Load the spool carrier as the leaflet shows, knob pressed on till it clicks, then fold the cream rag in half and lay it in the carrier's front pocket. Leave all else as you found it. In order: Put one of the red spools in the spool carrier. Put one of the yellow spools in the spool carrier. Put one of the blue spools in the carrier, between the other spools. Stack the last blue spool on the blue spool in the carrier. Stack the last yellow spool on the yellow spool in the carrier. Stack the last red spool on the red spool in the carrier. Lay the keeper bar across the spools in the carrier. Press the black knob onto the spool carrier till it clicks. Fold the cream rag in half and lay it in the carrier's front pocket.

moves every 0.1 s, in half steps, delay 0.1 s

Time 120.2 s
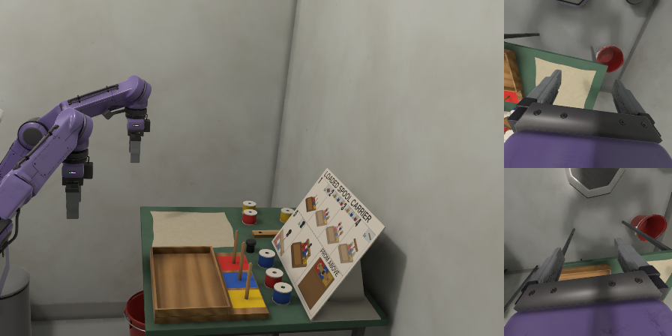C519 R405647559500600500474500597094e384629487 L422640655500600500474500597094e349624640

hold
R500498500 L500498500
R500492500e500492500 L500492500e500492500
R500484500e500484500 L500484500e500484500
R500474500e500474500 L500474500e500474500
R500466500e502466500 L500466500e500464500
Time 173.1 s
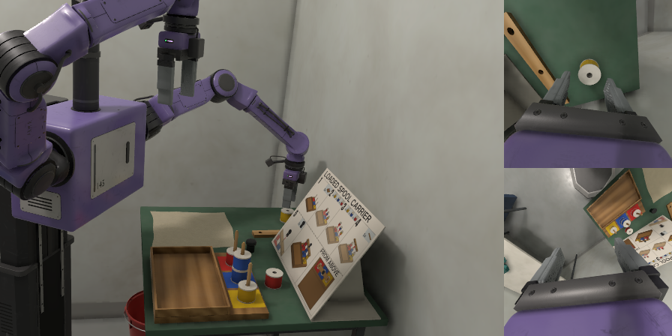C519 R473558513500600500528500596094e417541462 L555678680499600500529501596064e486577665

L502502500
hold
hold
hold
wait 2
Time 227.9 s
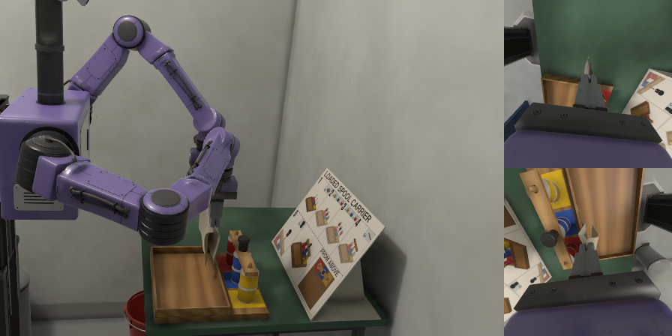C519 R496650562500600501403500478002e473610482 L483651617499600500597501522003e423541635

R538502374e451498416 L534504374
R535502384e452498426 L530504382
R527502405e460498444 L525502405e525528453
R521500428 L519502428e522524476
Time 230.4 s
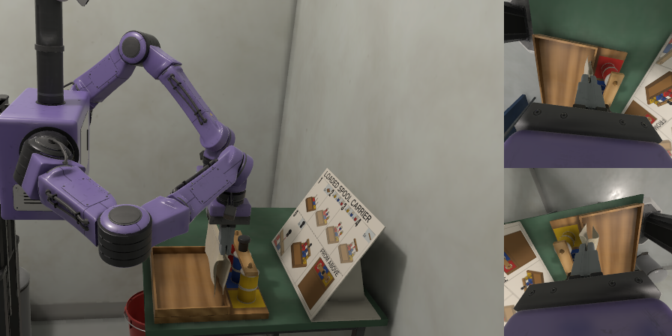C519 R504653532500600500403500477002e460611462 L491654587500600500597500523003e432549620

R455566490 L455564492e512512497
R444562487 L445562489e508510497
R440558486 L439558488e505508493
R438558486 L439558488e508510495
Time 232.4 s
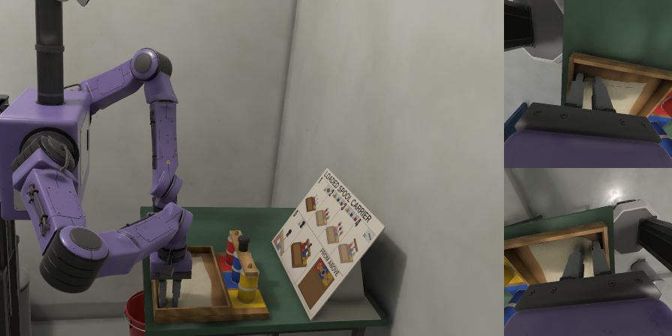C519 R474687525500600500403500478020e443617449 L461687581501600501597499523020e440560618

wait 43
R500498500 L500496500
R500482500 L500482500
R500462500500500500507 L500462500500500500508
R500442500 L500442500
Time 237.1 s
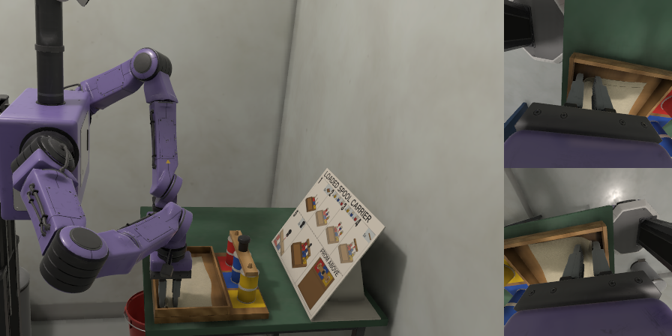C519 R474687525500600500403500478020e443617449 L461687581501600501597499523020e440560618

R498428502500500500536 L500426500500500500537
R498410502 L498410500
R498396502500500500527 L498398500500500502526
R500392500 L500392500
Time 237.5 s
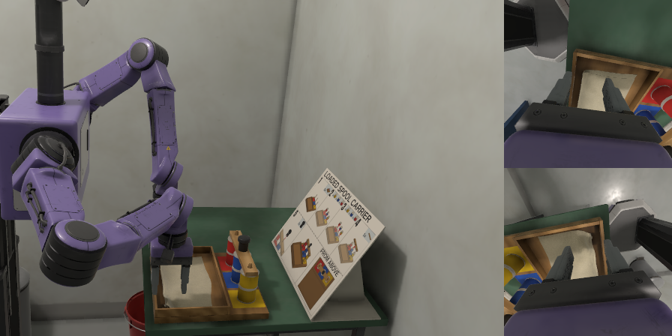C519 R474678525500600500403500478058e443613448 L461678580501600501597499523058e436553623

R498396500500500500510e504476500 L498396500500500500510
R500414500 L500414500
R498438500 L500438500500500500500
R500464500 L500464500
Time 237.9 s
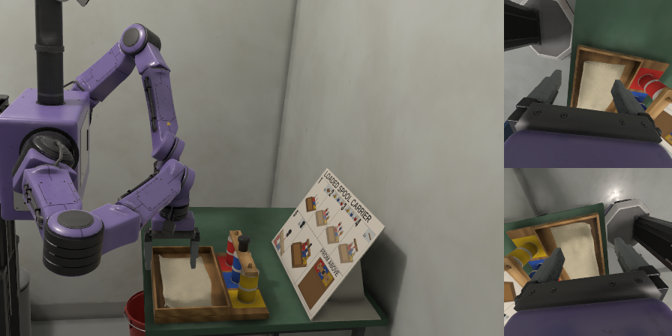C519 R473659525501600500403501478094e443608447 L461660580501600501597499523094e429546631

hold
hold
R500498500 L500498500
hold
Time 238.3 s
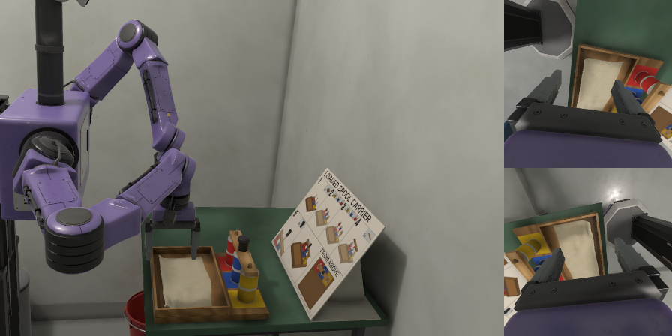C519 R473655525501600500403501478094e443607447 L461655580501600501597499523094e427544633

hold
hold
hold
hold
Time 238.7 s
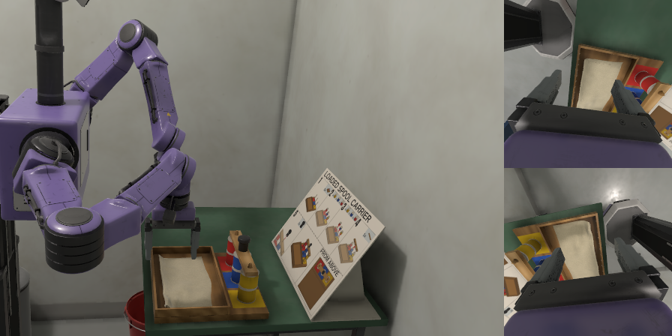C519 R473655525501600500403500478094e443607447 L461655580500600501597499523094e427544633

hold
hold
hold
hold
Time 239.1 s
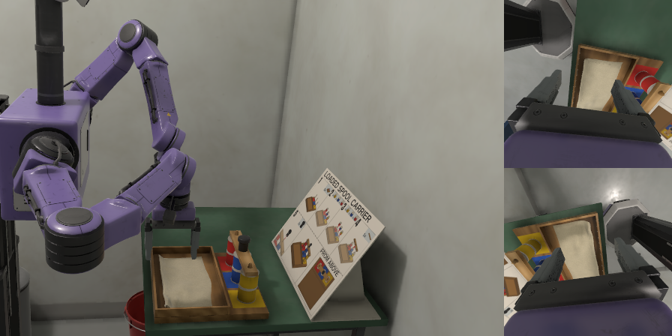C519 R473655525500600500403500478094e443607447 L461655580500600501597499523094e427544633

done
